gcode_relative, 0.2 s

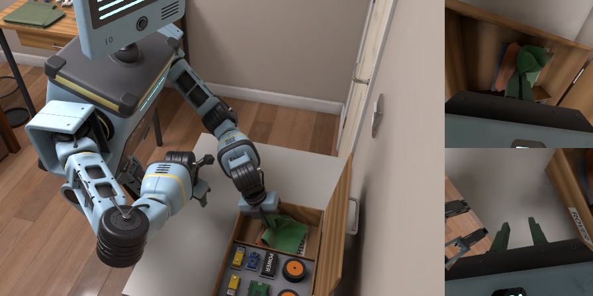R 320 -130 116, 8 25 -97, 94 -34 0, 40. L 552 -131 73, 40 -1 -92, 92 1 40, 4. Base. Camera 642 -878 1096, -22 69 -69, 96 29 -2

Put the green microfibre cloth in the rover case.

T2 G91 G1 X-2.6 Y-0.1 Z-5.8 A0.0 B3.2 C0.0 S0.0
